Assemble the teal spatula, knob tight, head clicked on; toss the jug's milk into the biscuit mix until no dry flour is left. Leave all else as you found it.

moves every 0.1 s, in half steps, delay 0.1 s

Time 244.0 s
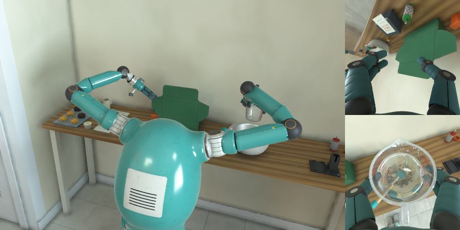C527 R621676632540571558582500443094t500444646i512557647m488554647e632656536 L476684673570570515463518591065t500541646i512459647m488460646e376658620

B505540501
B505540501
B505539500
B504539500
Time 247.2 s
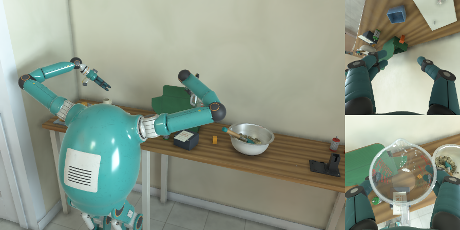C527 R546676668540571558583500444094t500444646i512557647m488554647e559656572 L401684708570570515463518591065t500541646i512459647m488460646e302658654

R451504509501494498500
R430508515503492499500
R411510519503492499500
R401512521503492499500
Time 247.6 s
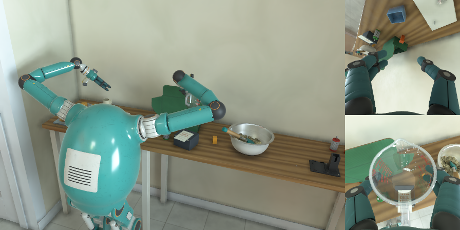C527 R534678671538570561585500447094t500444646i512557647m488554647e559657584 L401684708570570515463518591065t500541646i512459647m488460646e302658654

R396512523503490499500e487502600
R396514523503490499500
R396514523503490499500
R397516525503490499500
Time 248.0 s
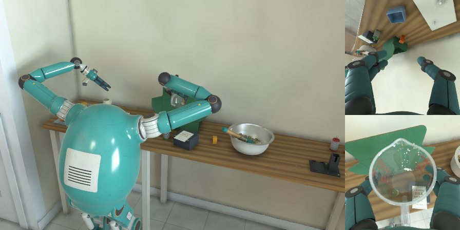C527 R511681676534568565588500453094t500444646i512557647m488554647e555658608 L401684708570570515463518591065t500541646i512459647m488460646e302658654

R397516528503490499500e445478595
R398514531503490499500e434458581
R400514532503492499500e429452572
R400516532503492499500e423462572
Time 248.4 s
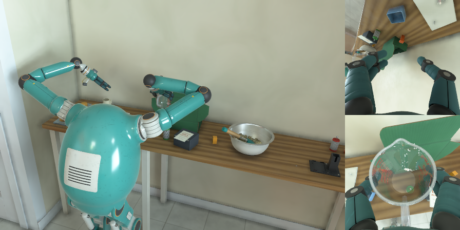C527 R491684682531566568591500459094t500444646i512556647m488554647e545654623 L401684708570570515463518591065t500541646i512459647m488460646e302658654

R399514533503492499500e418466567
R402518537502492501500e415474561
R405518540e414488558
R409520545500498500500e412502557
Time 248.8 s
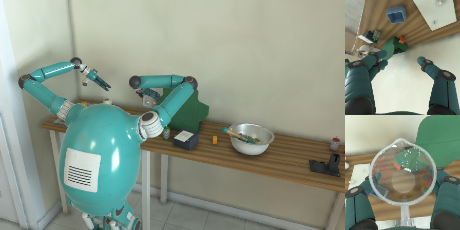C527 R469688690527565571593500464094t500444646i512556647m488554647e527647638 L401684708570570515463518591065t500541646i512459647m488460646e302658654

R415522552
R422522560502500501500
R436530567500502500500
R452530572500504500500
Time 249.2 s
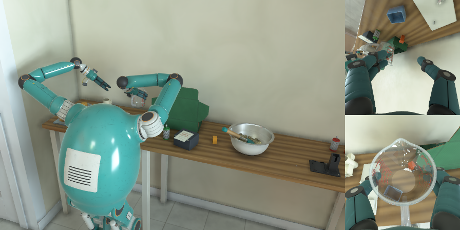C527 R450694702527565571593500464094t500444646i512556647m488554647e508649650 L401684708570570515463518591065t500541646i512459647m488460646e302658654

R475532579
R494534586502502501500
R512536590502504501500
R521540590500504500500
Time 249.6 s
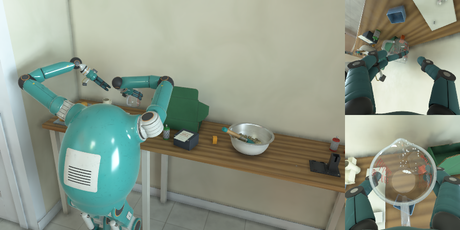C527 R444701719530564571592500461094t500444646i512556647m488554647e497655655 L401684708570570515463518591065t500541646i512459647m488460646e302658654

R525542586499504502500
R527548578
R529554569502502501500
R529560559
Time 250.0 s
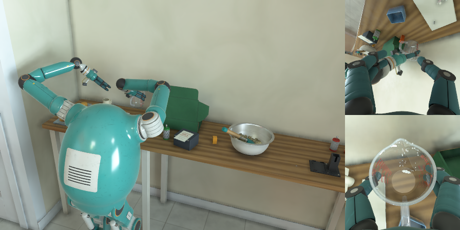C527 R448711738532565569591500458094t500444646i512556647m488554647e493664658 L401684708570570515463518591065t500541646i512459647m488460646e302658654

R527560549500502500500
R525560541500502500500
R518556531
R515552520
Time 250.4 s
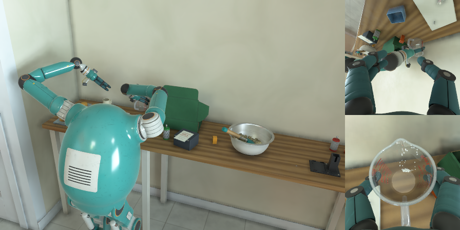C527 R453725749533565569590500457094t500444646i512556647m488554647e489674660 L401684708570570515463518591065t500541646i512459647m488460646e302658654

R510542512
R506532505
R502522501
R500516500
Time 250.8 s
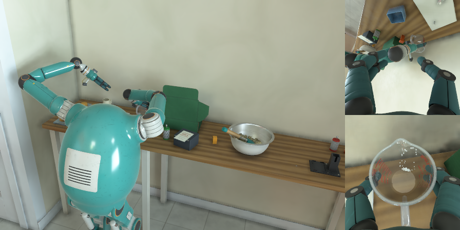C527 R456735752533564569590500457094t500444646i512556647m488554647e487680660 L401684708570570515463518591065t500541646i512459647m488460646e302658654

R501508498
R501504498
hold
hold
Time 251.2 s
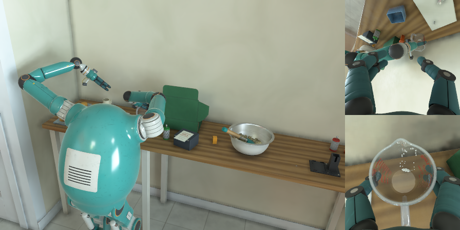C527 R456738753533564569590500457094t500444646i512556647m488554647e487682660 L401684708570570515463518591065t500541646i512459647m488460646e302658654

hold
R501502498t500518501i500486501m500485501
Rt500499500i500500501m500500501
Rt500499500i500501500m500502500
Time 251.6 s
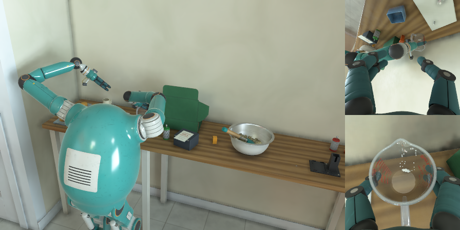C527 R456738753533564569590500457094t500444646i512557647m488554647e487682660 L401684708570570515463518591065t500541646i512459647m488460646e302658654

Rt500498500i500502500m500503500
Rt500497500i500503500m500503500
Rt500491500i500508500m500507500
Rt500485500i500515500m500515500
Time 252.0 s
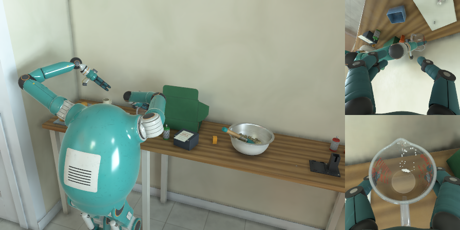C527 R456738752533565569590500457101t500440646i512560647m488557647e487682660 L401684708570570515463518591065t500541646i512459647m488460646e302658654

Rt500486500m500514500
Rt500492499i500506499m500510499
Rt500498500
hold
